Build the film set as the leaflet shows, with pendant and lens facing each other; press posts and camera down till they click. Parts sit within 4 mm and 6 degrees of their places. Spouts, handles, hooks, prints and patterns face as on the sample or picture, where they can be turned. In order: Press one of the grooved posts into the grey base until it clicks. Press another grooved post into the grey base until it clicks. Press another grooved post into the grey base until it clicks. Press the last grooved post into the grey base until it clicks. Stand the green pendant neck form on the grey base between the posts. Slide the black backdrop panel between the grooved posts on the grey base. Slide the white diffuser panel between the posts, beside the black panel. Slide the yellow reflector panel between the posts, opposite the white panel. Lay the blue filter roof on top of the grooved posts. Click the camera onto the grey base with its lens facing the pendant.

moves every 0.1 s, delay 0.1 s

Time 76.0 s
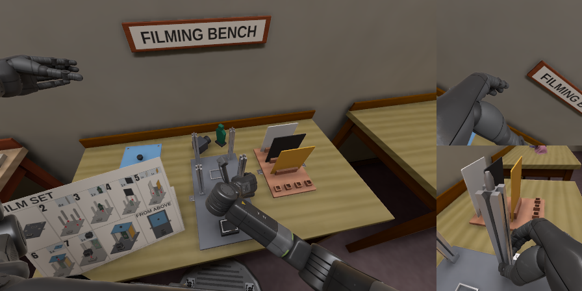C549 R522651338490577563599500515016t515529624i524559626m506560625r490542556l478542551e565630260 L412551353577534554560488421096t515512623i521394624m504394625r487393622l472396602e384601269 E504549

hold
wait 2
R500499499
R500500498
R499501498
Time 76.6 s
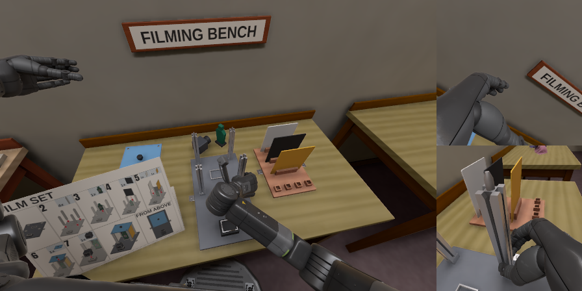C549 R522651338490577563599500515016t515529624i524559626m506560625r490542556l478542551e565630260 L412551353577534554560488421096t515512623i521394624m504394625r487393622l472396602e384601269 E504549

R500503498
R501504499
R501504500
R501504500
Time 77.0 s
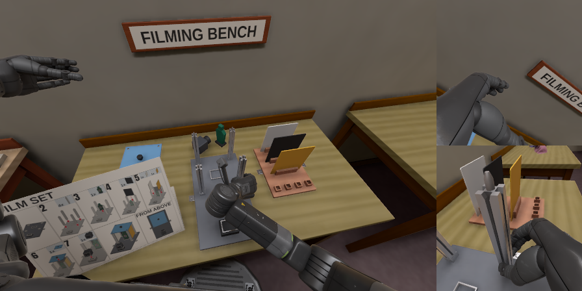C549 R522653337490577563599500515016t515529624i524559626m506560625r490542556l478542551e564631259 L412551353577534554560488421096t515512623i521394624m504394625r487393622l472396602e384601269 E504549

R501504499
R501504499
R501504500
R501503500
